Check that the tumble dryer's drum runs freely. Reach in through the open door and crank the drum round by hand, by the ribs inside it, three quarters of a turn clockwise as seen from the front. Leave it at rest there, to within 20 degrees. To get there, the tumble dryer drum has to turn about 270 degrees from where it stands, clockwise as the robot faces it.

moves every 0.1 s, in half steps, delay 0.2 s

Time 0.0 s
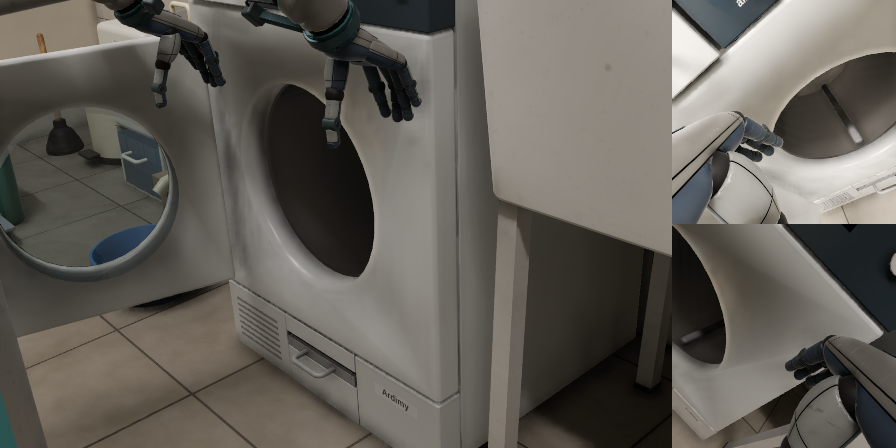C524 R504576493500600501565500576093t515490622i521603619m504605623r487605619l472601598e502445475 L440577551500600499435499424093t515510622i521397619m504395623r487394619l472398598e404447547

hold
R498502499 L502494497497496498500
R498504496 L505486494492492497500
R495506493499500502500 L509478489488486496500
R493508489496500502500 L512470484483482492500
R492512488495500503500 L515462484480478489500
R490514487495500503500 L515460484477476490500
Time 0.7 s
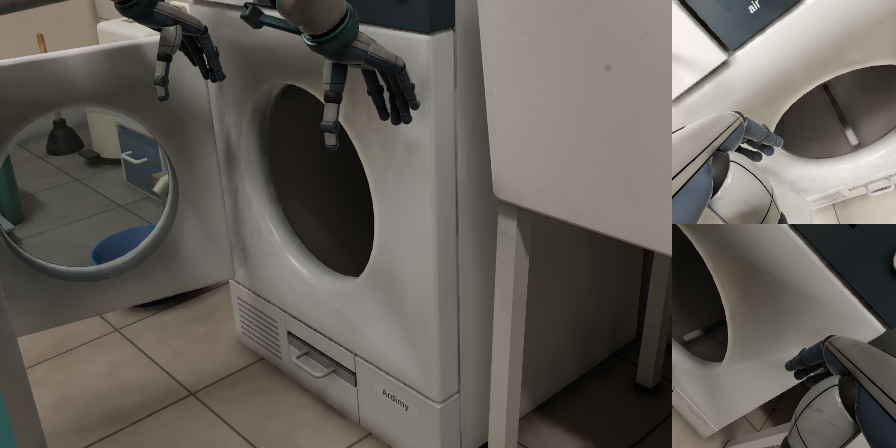C524 R503577491499600499565501576093t515490622i521603619m504605623r487605619l472601598e502446475 L442572548505599491443495418093t515510622i521397619m504395623r487394619l472398598e399443547

R491514485 L515460484477476490500
R491512485496500502500 L514462486479476491500
R493508489496500502500 L513468487483480492500
R495506493498500503500 L509478492488486496500
L505488497492492497500
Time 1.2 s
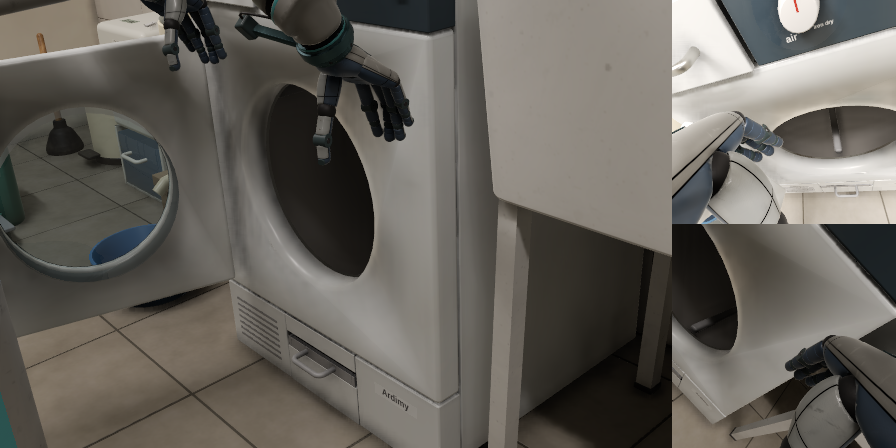C524 R500580488496600495564506576093t515490622i521603619m504605623r487605619l472601598e503449477 L447562544517595475461483410093t515510622i521397619m504395623r487394619l472398598e390436545

hold
hold
hold
R498502499 L498502499
R498508499e499508502 L500508500e500506500
R500516500e499516502 L500514500e501514498
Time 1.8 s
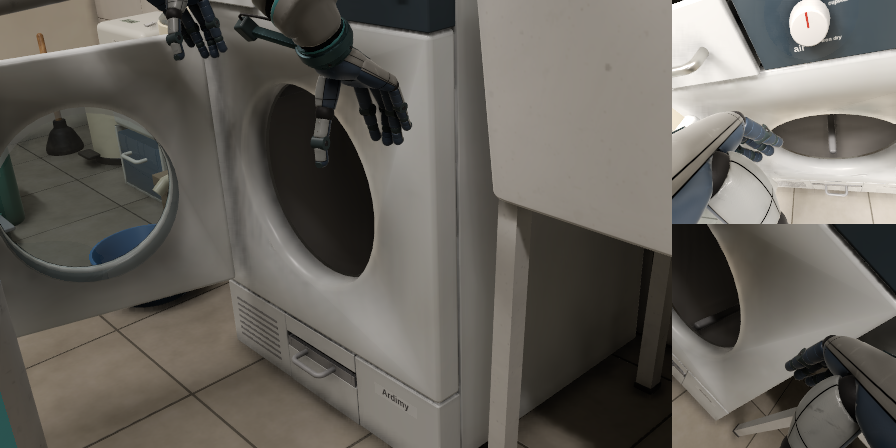C524 R500581488495600495564507576093t515490622i521603619m504605623r487605619l472601598e503449477 L447560543519594472464480409093t515510622i521397619m504395623r487394619l472398598e389436544

R502522501e498522499 L500522500e500522497
R500528500e500526497 L500528500e498528499
R500534500e500534500 L500536500e500536500
R500542500e502542501 L500542500e502540501
R500548500e502548504 L500548500e502546504
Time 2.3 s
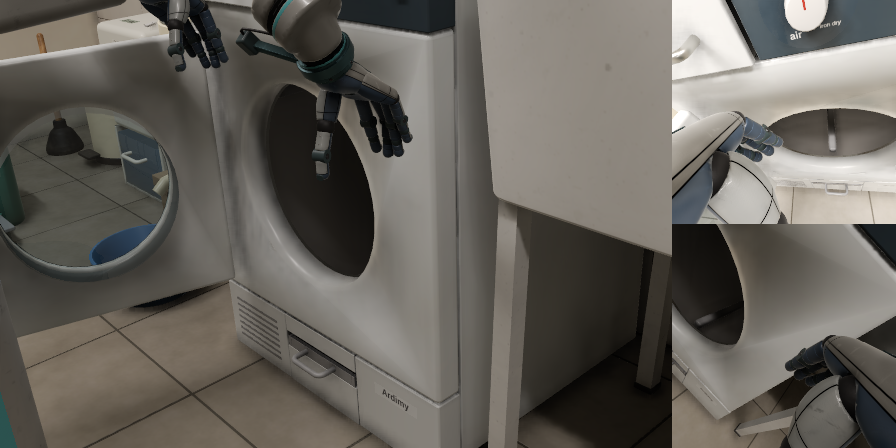C524 R500587487495600495564507576093t515490622i521603619m504605623r487605619l472601598e503456477 L447566543519594472464480409093t515510622i521397619m504395623r487394619l472398598e389442544

R500554500e503554505 L500554500e504552508
R500550500e502550504 L500550500e502550507
R500542500e500542500 L500542500e499542502
R500538500e500538497 L500538500e498540499
R500540500e500540497 L500540500e500540497
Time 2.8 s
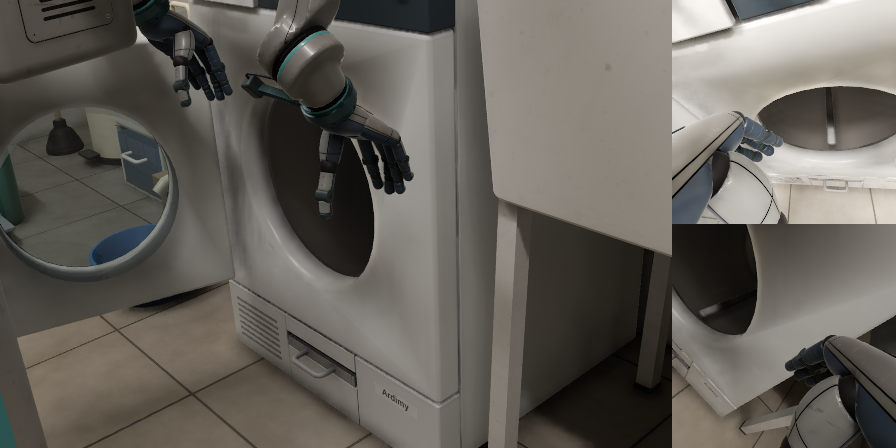C524 R500600487495600495564507576093t515490622i521603619m504605623r487605619l472601598e504469478 L447579543519594472464480409093t515510622i521397619m504395623r487394619l472398598e389455546

R500542500e500542500 L500542500e500542497
R500544500e500542500 L500542500e500542500
R500544500e502544501 L500542500e502542501
R500540500e500540500 L500542500e502540501
R500540500e498538499 L500540500e500540500
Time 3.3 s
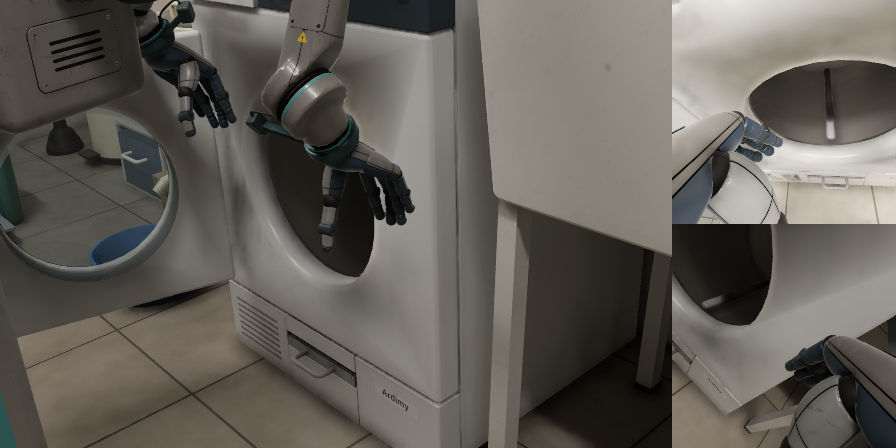C524 R500611487495600495564507576093t515490622i521603619m504605623r487605619l472601598e504481478 L447590543519594472464480409093t515510622i521397619m504395623r487394619l472398598e389466546

R500538500e498538499 L500538500e498540499
R500538500e498538499 L500538500e498538499
R500542500e500542500 L500542500e500542500
R500542500e500542500 L500542500e500542500
R500540500e500540500 L500540500e500540500
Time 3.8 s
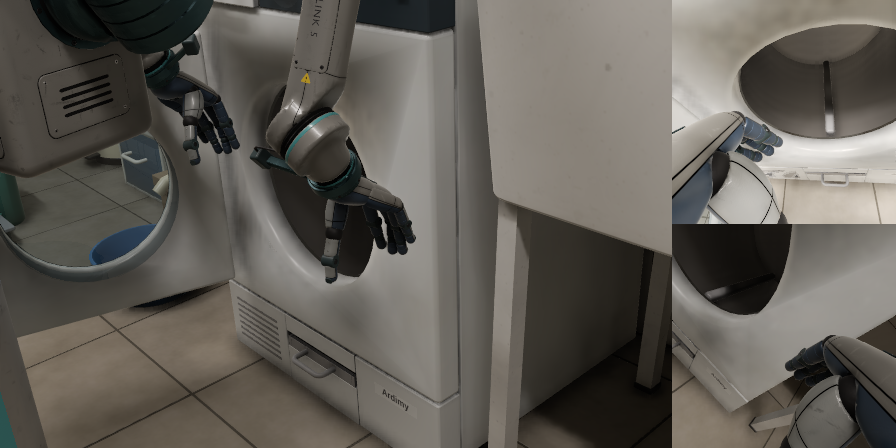C524 R500622487495600495564507576093t515490622i521603619m504605623r487605619l472601598e504491477 L447601543519594472464480409093t515510622i521397619m504395623r487394619l472398598e389477545

R500538500e500538500 L500538500e500538500
R500540500e500538500 L500540500e500540500
R502542501e500542500 L500542500e500542500
R500542500e500540500 L500542500e500542500
R500542500e500542500 L500542500e500542500
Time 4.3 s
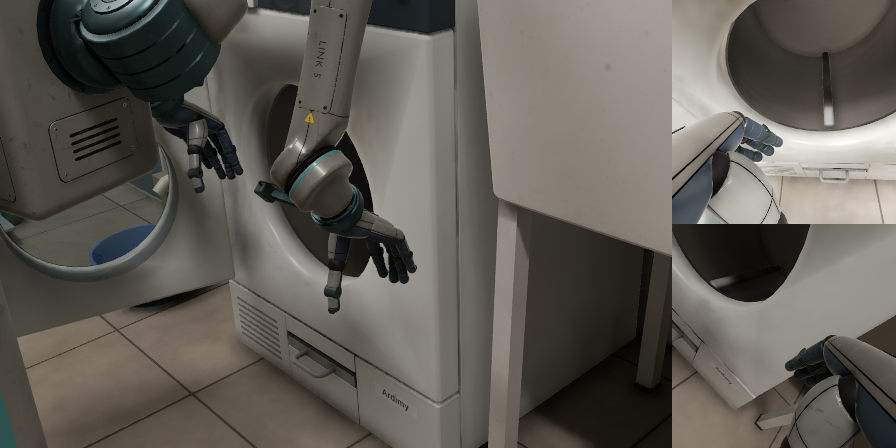C524 R500633487495600495564507576093t515490622i521603619m504605623r487605619l472601598e504502478 L447613543519594472464480409093t515510622i521397619m504395623r487394619l472398598e389489546

R500542500e500542500 L500542500e500542500
R500544500e500544500 L500544500e500544500
R500544500e500544500 L500544500e500544500
R500542500e500542500 L500542500e500542500
R500540500e500538500 L500540500e500540500
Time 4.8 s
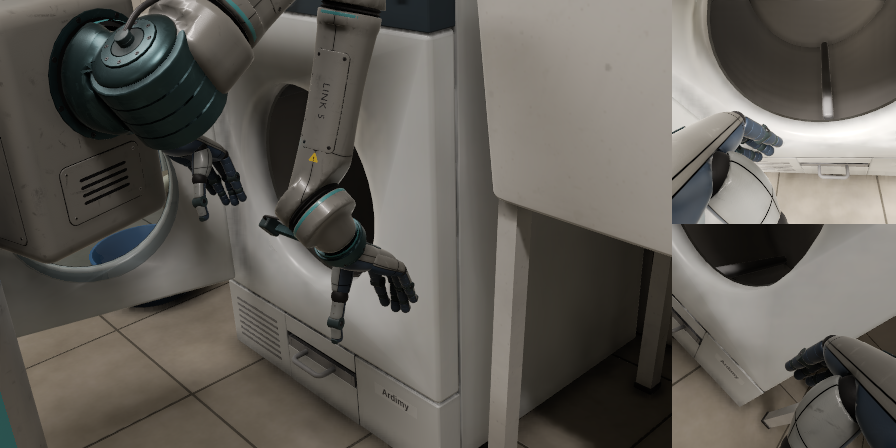C524 R500645487495600495564507576093t515490622i521603619m504605623r487605619l472601598e504514478 L447624543519594472464480409093t515510622i521397619m504395623r487394619l472398598e389500546

R500538500e498538499 L500538500e500538497
R500542500e500542500 L500542500e500542500
R500542500e500542500 L500542500e500542500
R500540500e500540500 L500540500e500540500
R500538500e500538500 L500538500e500538500
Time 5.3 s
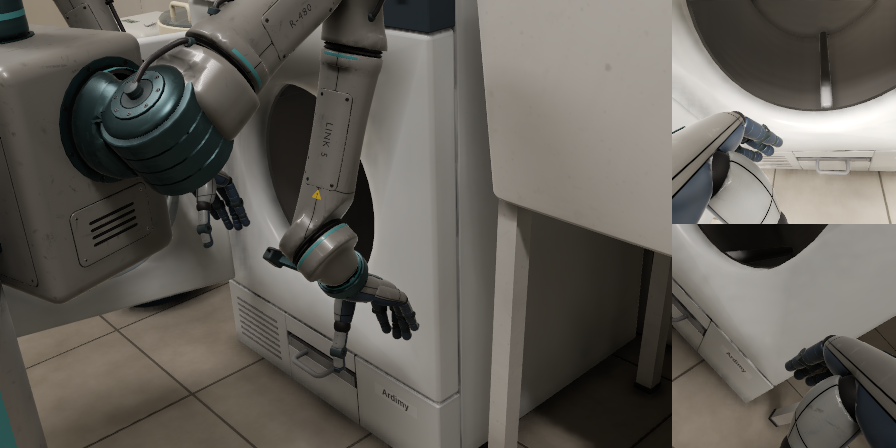C524 R500656487495600495564507576093t515490622i521603619m504605623r487605619l472601598e504525478 L447636543519594472464480409093t515510622i521397619m504395623r487394619l472398598e389512546

R500538500e500538500 L500538500e500538500
R500538500e498536499 L500538500e500536497
R500532500e497532495 L500532500e496534492
R500526500e495524493 L500526500e495528491
R500518500e498518496 L500518500e498518496
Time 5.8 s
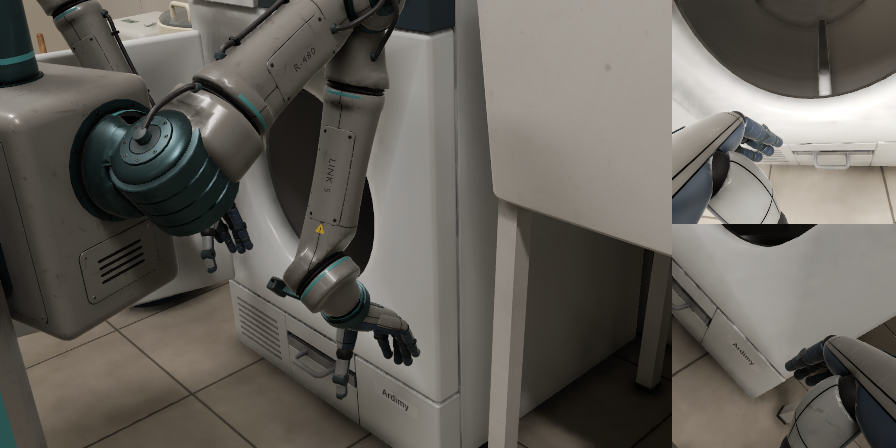C524 R500667487495600495564507576093t515490622i521603619m504605623r487605619l472601598e504535477 L447646543519594472464480409093t515510622i521397619m504395623r487394619l472398598e389522545

R500512500e500512500 L500512500e500512500
Re502506501 L500506500e500506503
Le502502501
hold
hold
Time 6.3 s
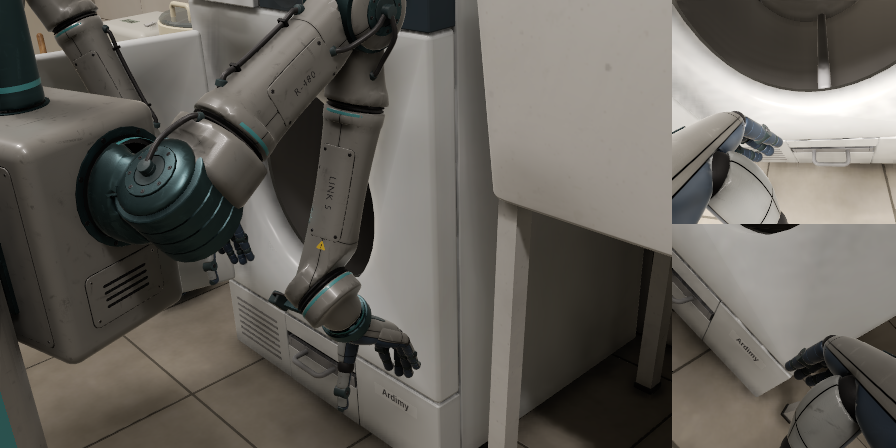C524 R500670488495600495564507576093t515490622i521603619m504605623r487605619l472601598e503538476 L447649543519594472464480409093t515510622i521397619m504395623r487394619l472398598e389524544

L517498508497494498500
L536496516494488495500
L555494524492480491500
L568492531488474486500
L577490535487472484500
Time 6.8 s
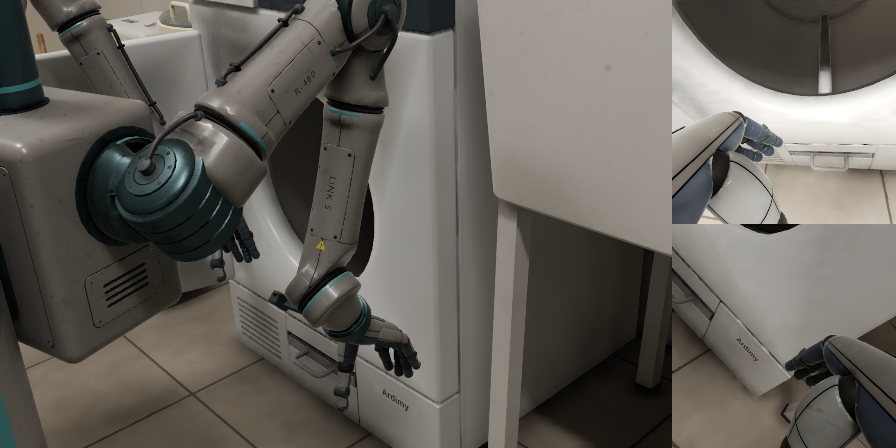C524 R500670488495600495564507576093t515490622i521603619m504605623r487605619l472601598e503538477 L453649545523593471469478407093t515510622i521397619m504395623r487394619l472398598e391525544

L583490538486470486500
L581492536486470486500
L581496536484470485500
L579500535484470485500
L579500532486470486500
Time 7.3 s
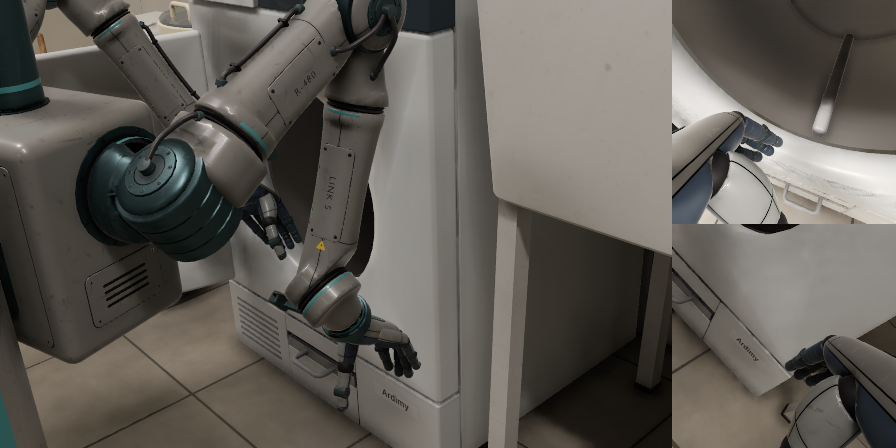C524 R500670488495600495564507576093t515490622i521603619m504605623r487605619l472601598e503538477 L475646554543584468491468406093t515510622i521397619m504395623r487394619l472398598e399531546

L575504531484470488500
L574508529483470486500
L571514526483470486500
L568516524484470488500
L565522521484470488500
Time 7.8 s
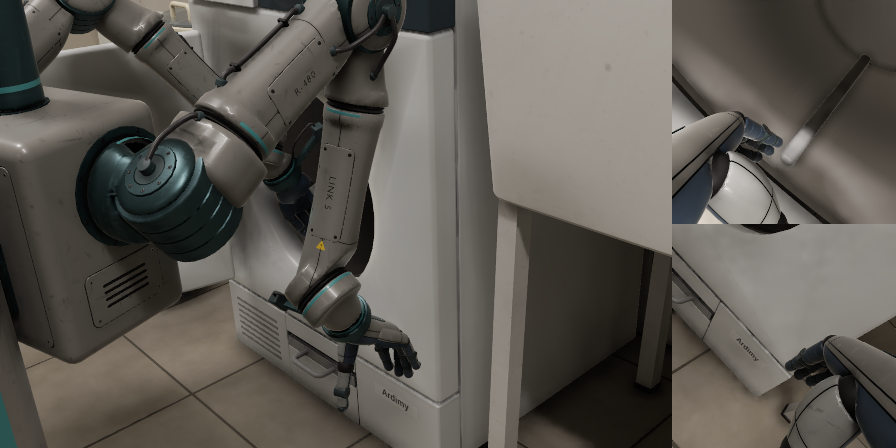C524 R500670488495600495564507576093t515490622i521603619m504605623r487605619l472601598e503538477 L496647563562572470512453412093t515510622i521397619m504395623r487394619l472398598e408543548

L559526519484470488500
L552526515486472489500
L546526513487476490500
L537526511489478491500
L533528511489480491500
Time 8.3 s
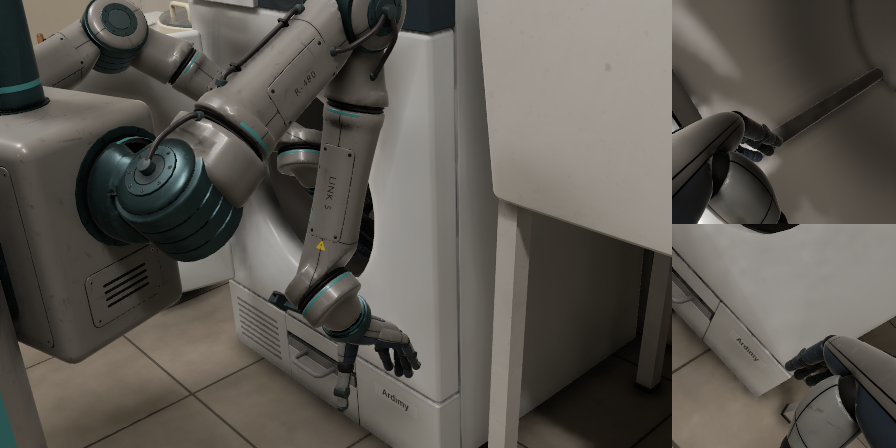C524 R500670488495600495564507576093t515490622i521603619m504605623r487605619l472601598e503538477 L513653568576561478529439426093t515510622i521397619m504395623r487394619l472398598e416558549

L525526510491482493500
L521524509492484494500
L519520508492486494500
L517520508494488495500
L513518506494490495500
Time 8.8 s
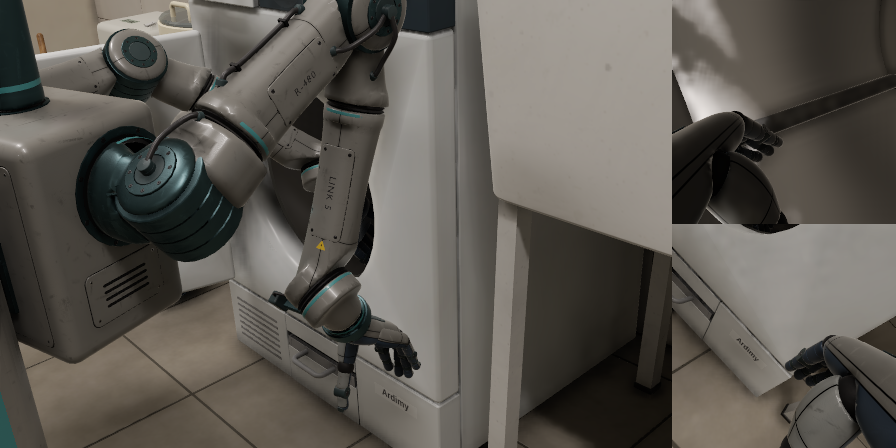C524 R500670488495600495564507576093t515490622i521603619m504605623r487605619l472601598e503538477 L521659571583554487536430438093t515510622i521397619m504395623r487394619l472398598e421569547

L509514505495490496500
L505508504
hold
hold
L496504505503500502500
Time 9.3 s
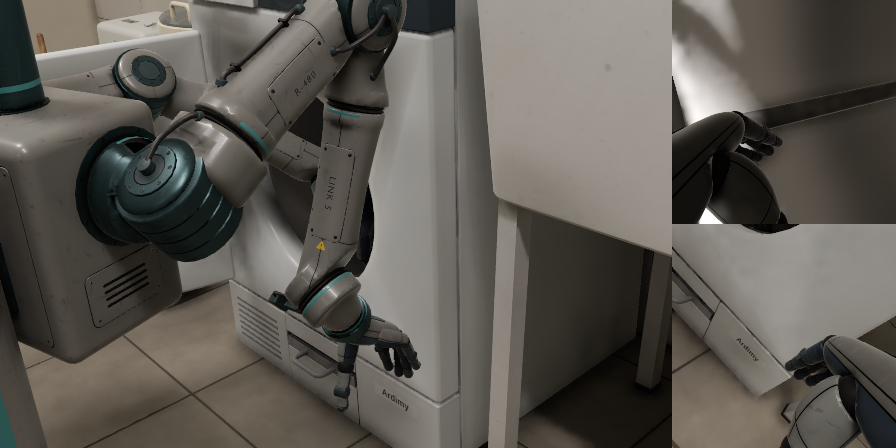C524 R500670488495600495564507576093t515490622i521603619m504605623r487605619l472601598e503538477 L524663572585551491538426444093t515510622i521397619m504395623r487394619l472398598e422574546

L491506511508500506500
L488508516513500510500
L485508519516500512500
L480510525517500514500
L475512531520500516500m500496499
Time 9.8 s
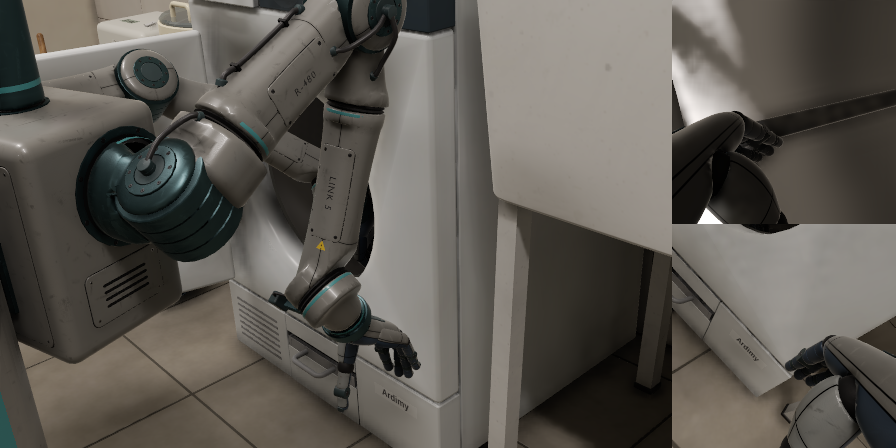C524 R500670488495600495564507576093t515490622i521603619m504605623r487605619l472601598e503538477 L521664575582557495543434438093t515510622i521397619m504398624r487395620l472398598e424573544

L469512539525498520500m500494499
L469510539527500521500m500494499
L468504541527500524500m500494499
L466502542528500525500m500494499
L465498544530500524500
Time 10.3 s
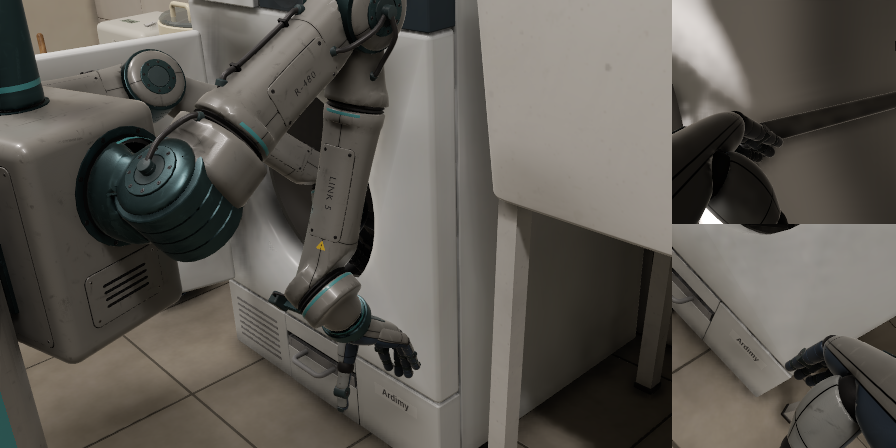C524 R500670488495600495564507576093t515490622i521603619m504605623r487605619l472601598e503538477 L513667585570571510553458426093t515510622i521397619m504397623r487395619l472399598e427573541

L465494541530500524500e507508495
L465490541530500524500e503510500
Re500500500 L465488541530500524500m499495498e499514502
L468484541530500524500e500512500
L468480541528498525500e498512499
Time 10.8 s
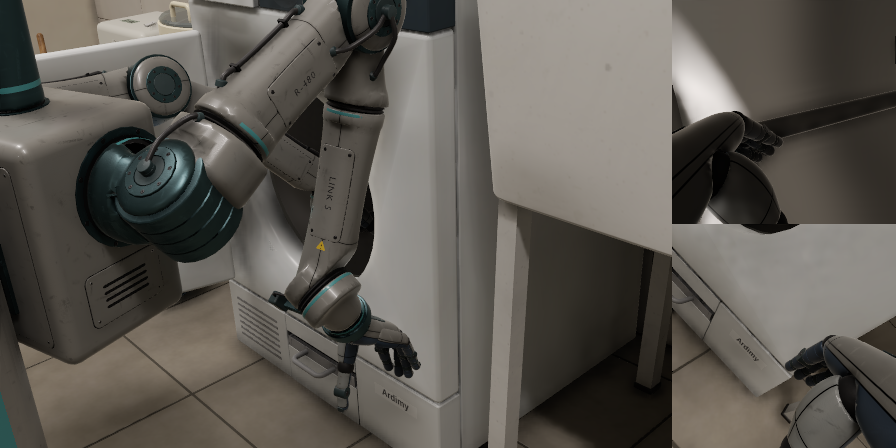C524 R500670488495600495564507576093t515490622i521603619m504605623r487605619l472601598e503538476 L504665597553579531558493419093t515510622i521397619m505395623r487395619l472398598e429574539

L467476538528498525500e499512502
R500500500 L467472538530500524500e499506502
L470468535530500524500e502508501
L474466533530500524500m498497500e501506498
L475462531530500524500e500506500
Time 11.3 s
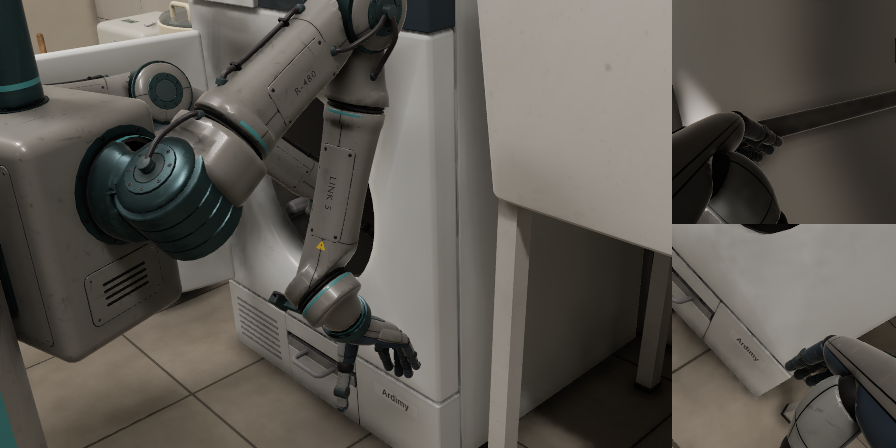C524 R500670488495600495564507576093t515490622i521603619m504605623r487605619l472601598e503538477 L495657608535577553556529422093t515510622i521397619m505394622r487395619l472398598e429576538

L475460528530500524500e498504503
L476458527530498524500e493506505
L480454525530498524500e497504500
L483452522530498524500e500502497
L484450520530500524500e500500500
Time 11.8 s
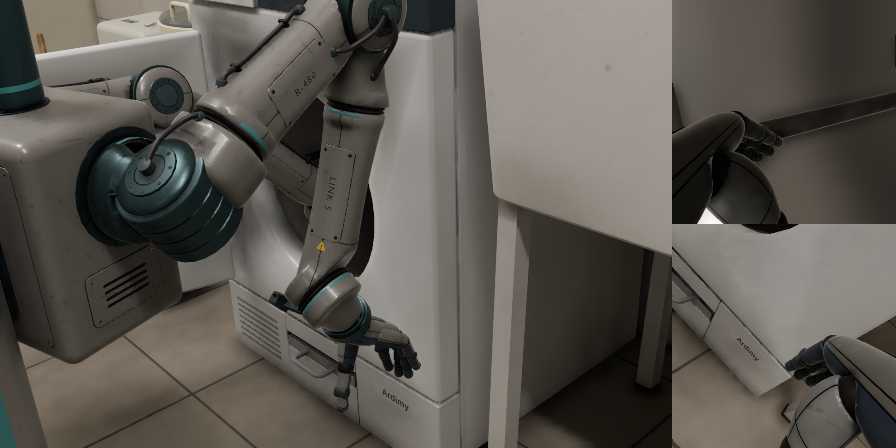C524 R500670488495600495564507576093t515490622i521603619m504605623r487605619l472601598e503538477 L489646615518565574546561435093t515510622i521397619m504396623r487395619l472398598e429577538

L486450517527500524500e499496502
L489448514527500524500e499498504
L491446511530500524500e499498502
L493446509530500524500m499495498e502500501
L496444505530500524500e498496503
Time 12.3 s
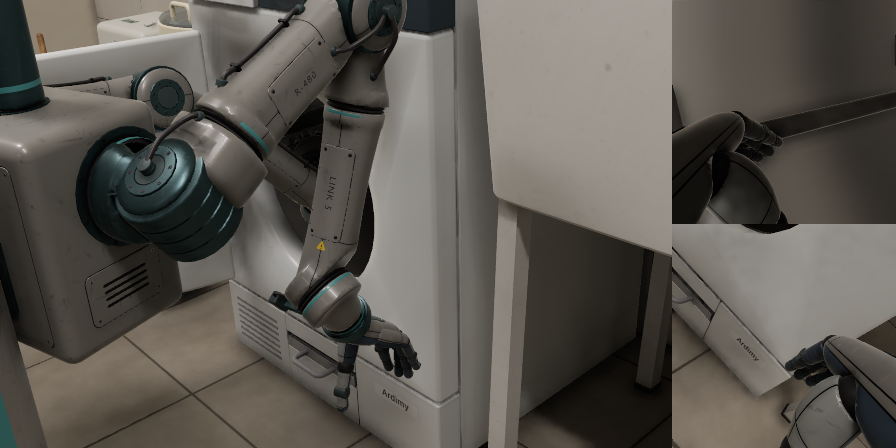C524 R500670488495600495564507576093t515490622i521603619m504605623r487605619l472601598e503538477 L485631620506545589529585455093t515510622i521397619m504395623r487395619l472398598e429577538

L499442502530500524500e496494505
L501442498530500524500e499496504
L502444497530498524500e500496500
L505446494528498522500m499495499e500494500
L509446492528500522500e498492503
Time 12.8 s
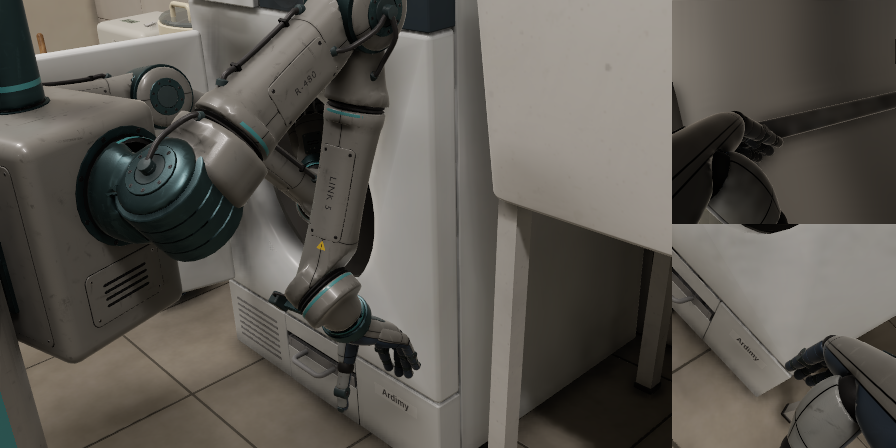C524 R500670488495600495564507576093t515490622i521603619m504605623r487605619l472601598e503538477 L485616619498519598508598481093t515510622i521397619m504395622r487395619l472398598e429576538

L513446487530500524500e495492503
L514446486530500524500e498490503
L517450482528500522500e498488503
L518452481528500522500m498495499e499490502
L520454478530500524500e497488500
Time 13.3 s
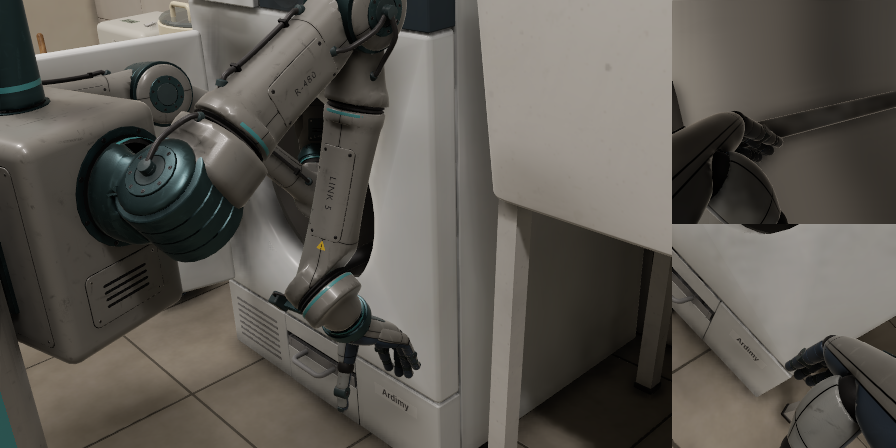C524 R500670487495600495564507576093t515490622i521603619m504605623r487605619l472601598e503538477 L489602615497491600485599509093t515510622i521397619m504395623r487395619l472398598e429574539

L523454475530500524500e497486500
L524458470528500522500e496488505
L526460470530500524500e496486502
L528462468528500525500m498495499e498484503
L530466465530500524500e493486505
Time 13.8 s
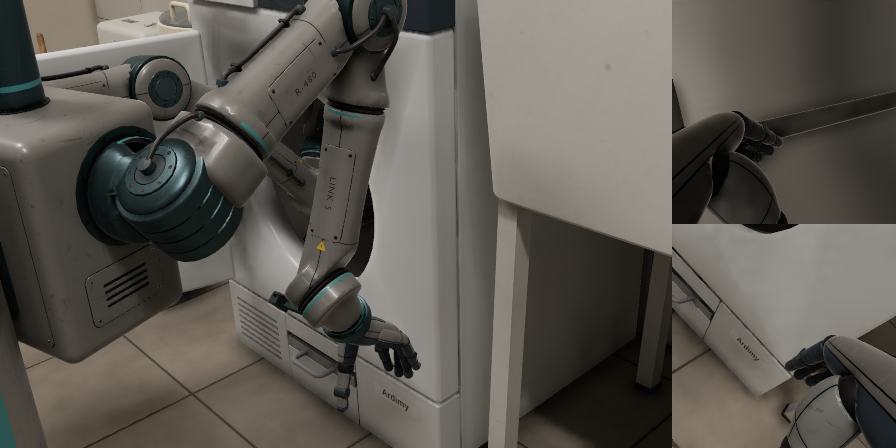C524 R500670488495600495564507576093t515490622i521603619m504605623r487605619l472601598e503538477 L495590607502464593464587535093t515510622i521397619m504395623r487395619l472398598e429572539

L531470464528500522500e492488507
L531474464528500522500e489486507
L533476462528500525500e490484510
L532480459527502524500e490486513
L535484459528502522500m499495499e491490508
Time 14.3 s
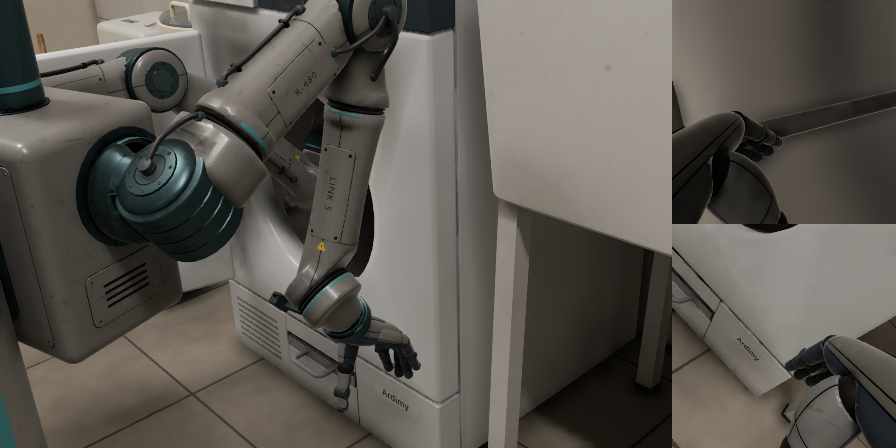C524 R500670488495600495564507576093t515490622i521603619m504605623r487605619l472601598e503538477 L504583597513441579447563556093t515510622i521397619m504395623r487395619l472398598e427569541

L535488459528500522500e497488500
L535494459527500524500e497486500
L535496459528500525500e497484500
L535500459527500524500e501484496
L535504459527500524500m499494498e501488498
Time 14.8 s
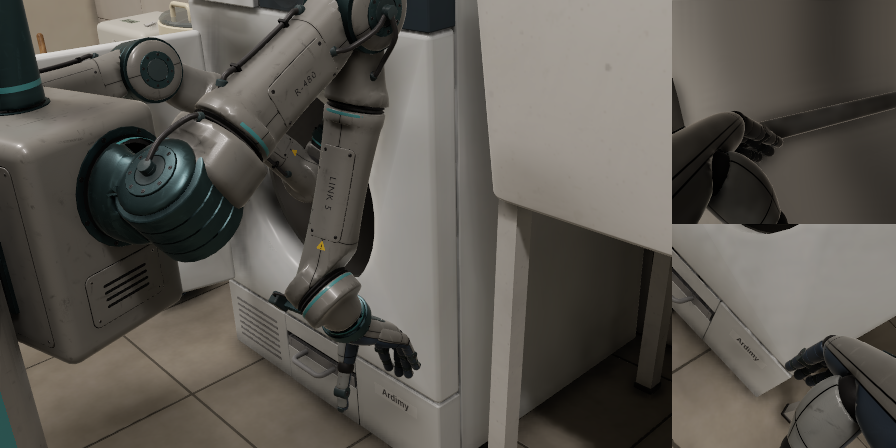C524 R500670488495600495564507576093t515490622i521603619m504605623r487605619l472601598e503538477 L514581585529426560436532570093t515510622i521397619m504396623r487395619l472398598e426566542

L536510457527500524500e500492500
L534514458527500524500e501490498
L534518458527500524500m498494499e500488497
L532522459527500524500e501492498
L533526462527500524500e501494498
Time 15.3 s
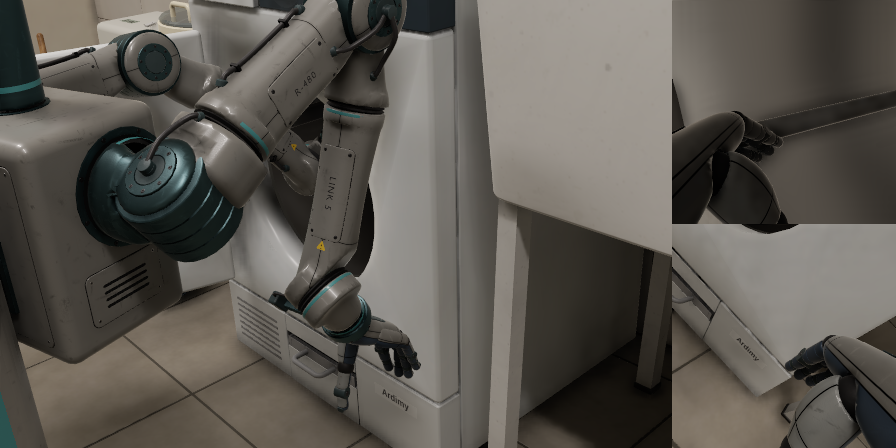C524 R500670488495600495564507576093t515490622i521603619m504605623r487605619l472601598e503538477 L523584573546420539433497574093t515510622i521397619m505395623r487395619l472398598e426563541

L531528464528500525500e499494502
L527530466527500524500e500494500
L525532469524500521500m498494498e501496498
L522532472522500520500e499498502
L519532477521500519500
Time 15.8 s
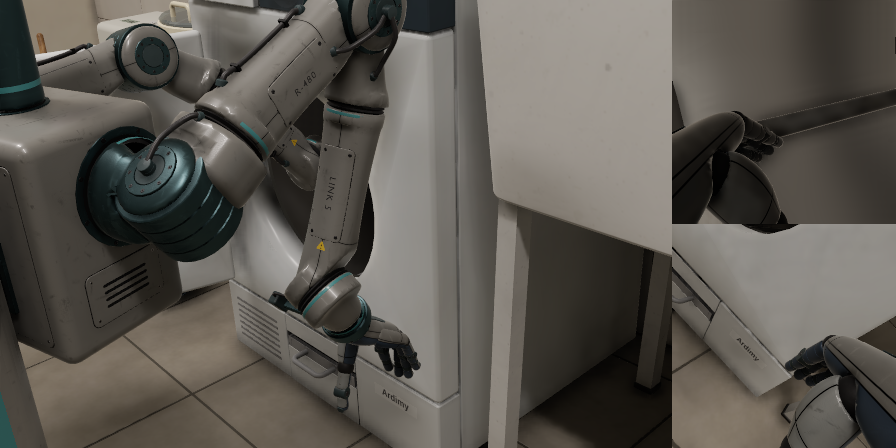C524 R500670488495600495564507576093t515490622i521603619m504605623r487605619l472601598e503538477 L531593564563424517437463568093t515510622i521397619m504394623r487395619l472398598e425562541

L516534480518500519500
L514534486516500518500m499498499e502498497
L510530487516500515500e498500503
L507528491516500512500m501502501e498502503
L507524491514500511500m501504501e498502503
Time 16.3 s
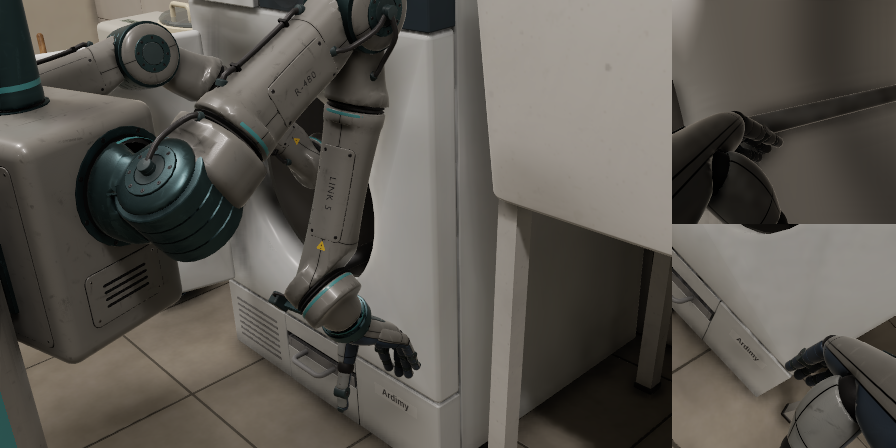C524 R500670488495600495564507576093t515490622i521603619m504605623r487605619l472601598e503538477 L536601558575433504444442559093t515510622i521397619m502390621r487395619l472398598e426561541

L507520495511500512500m502504501e498500503
L504516495510500510500e500496500
L504514495509500507500e498500503
L504512495508500506500
L502510497503500505500
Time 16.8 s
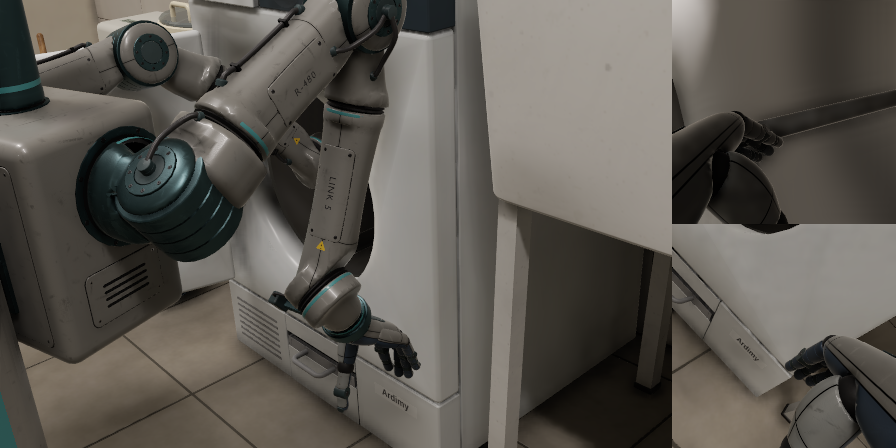C524 R500670488495600495564507576093t515490622i521603619m504605623r487605619l472601598e503538477 L537606556580440497450431552093t515510622i521397619m504397623r487395619l472398598e425561541

Lm500496500
hold
L500500500m499496499
Lm499497499
L499500502
L484498510501498506500m499497499
L464498520498496512500m499497499
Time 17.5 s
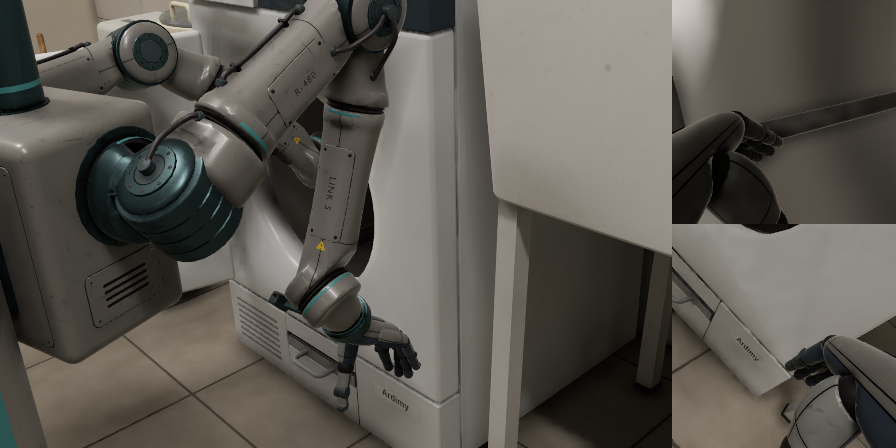C524 R500670488495600495564507576093t515490622i521603619m504605623r487605619l472601598e503538477 L537608556582442496452429551093t515510622i521397619m504396623r487395619l472398598e425561541

L435498520496496518500m500499500
L414502511495496519500m500501501
L405502494495494519500m501502501
L403502477496494518500
L406500461498496516500
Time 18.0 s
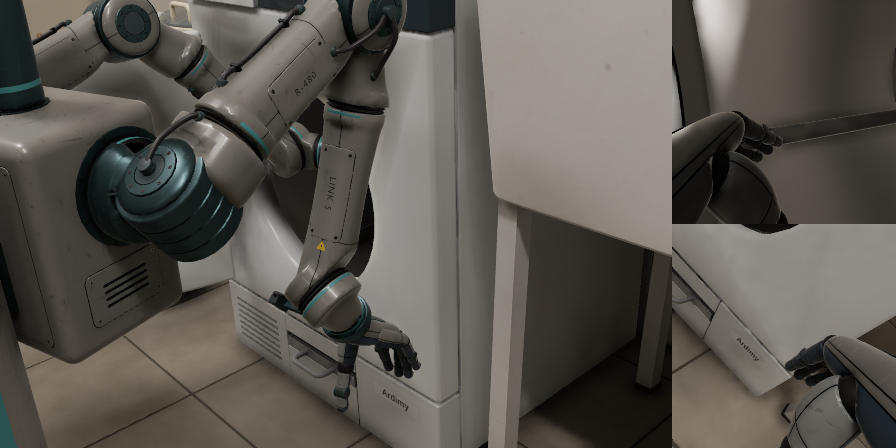C524 R500670488495600495564507576093t515490622i521603619m504605623r487605619l472601598e503538477 L522608559588453500460424551093t515510622i521397619m504394623r487395619l472398598e416544543

L413498449496498515500
L417494437497496513500
L425490430497496513500
L434488422498498512500
L445484415498498512500
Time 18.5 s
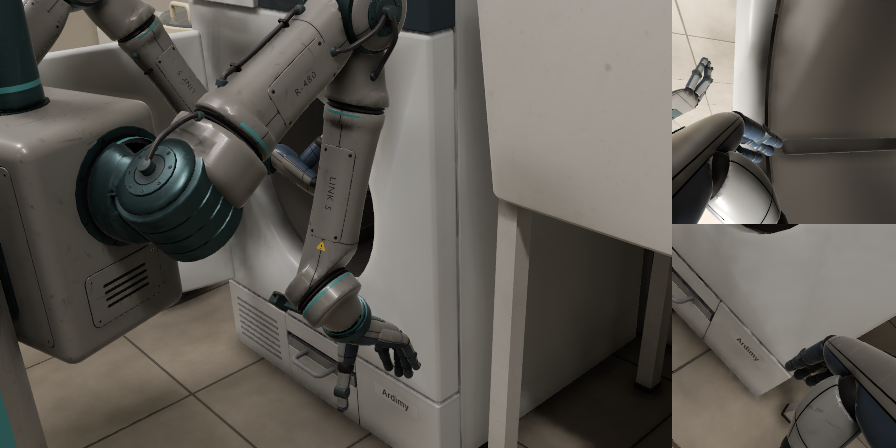C524 R500670488495600495564507576093t515490622i521603619m504605623r487605619l472601598e503538477 L499608547594467506469420552093t515510622i521397619m504395623r487395619l472398598e404526538

L454480410497498510500
L458476408498498509500
L467476413498498509500
L475476419499500507500
L485482439499500504500e481474457
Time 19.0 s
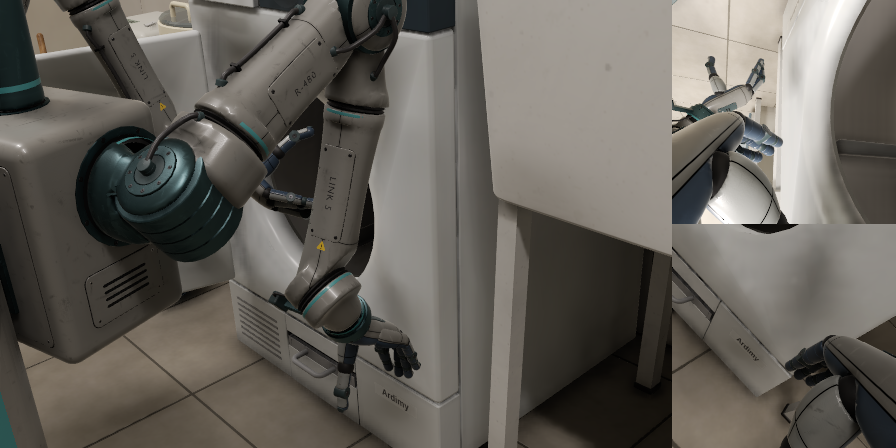C524 R500670488495600495564507576093t515490622i521603619m504605623r487605619l472601598e503538477 L485604524597477509476418553093t515510622i521397619m504395623r487395619l472398598e397512523

L493490464e487486477
L500496484499500502500e495494493
Le498498499
hold
hold
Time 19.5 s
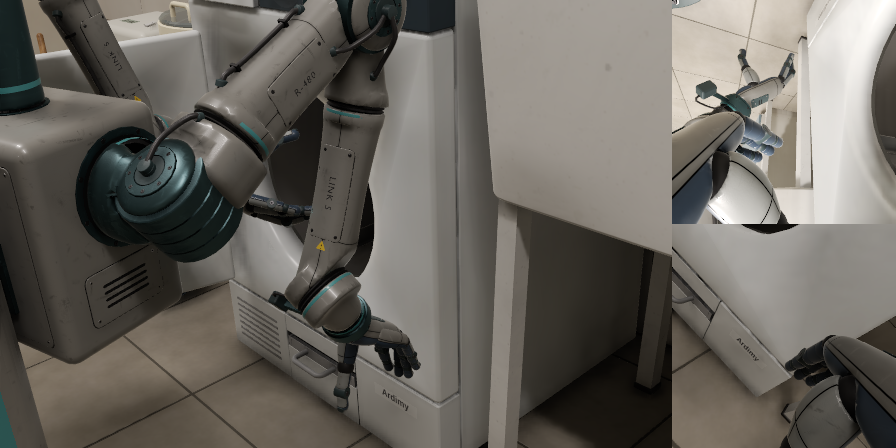C524 R500670487495600495564507576093t515490622i521603619m504605623r487605619l472601598e503538477 L482600512598481510479418553093t515510622i521397619m504395623r487395619l472398598e395509516

hold
hold
hold
hold
hold
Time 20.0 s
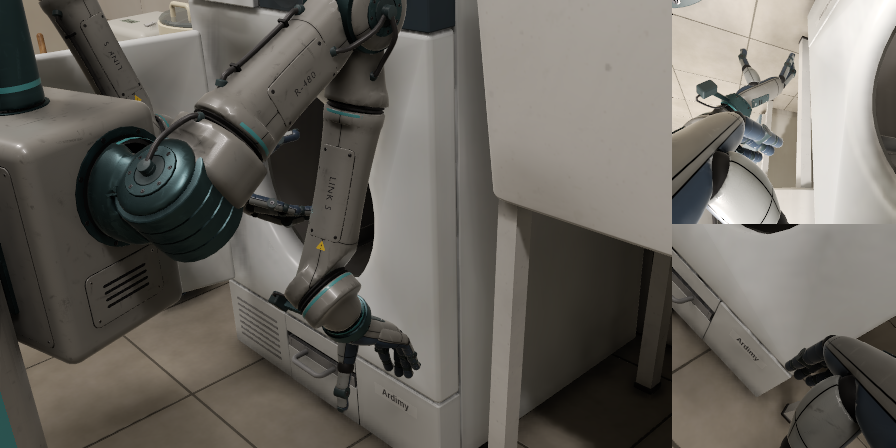C524 R500670488495600495564507576093t515490622i521603619m504605623r487605619l472601598e503538477 L482600512598481510479418553093t515510622i521397619m504395623r487395619l472398598e395509516

hold
hold
